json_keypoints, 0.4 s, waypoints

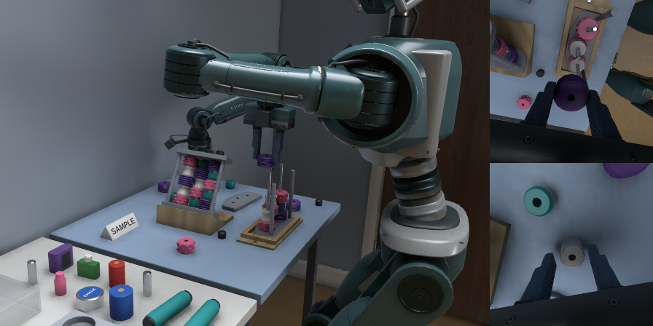R 552 -145 32, -1 1 -100, 55 -84 -1, 42. L 293 19 206, 2 0 -100, -100 8 -2, 41. Base. Camera -58 1092 510, 34 -90 -28, -93 -36 4
{"right": {"points": [552.5, -145.8, 151.8, 534.6, -119.0, 32.1, 568.8, -171.1, 31.5]}, "left": {"points": [290.7, 19.2, 326.4, 262.9, 21.7, 205.8, 323.4, 16.9, 207.1]}, "base": [0.0, 0.0, 0.000]}

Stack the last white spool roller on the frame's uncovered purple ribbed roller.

{"right": {"points": [552.7, -146.5, 142.9, 542.9, -130.7, 23.1, 562.5, -160.1, 22.8]}, "left": {"points": [280.2, 17.9, 316.2, 258.3, 19.3, 195.9, 304.8, 15.6, 196.5]}, "base": [-0.2, -0.2, 0.000]}
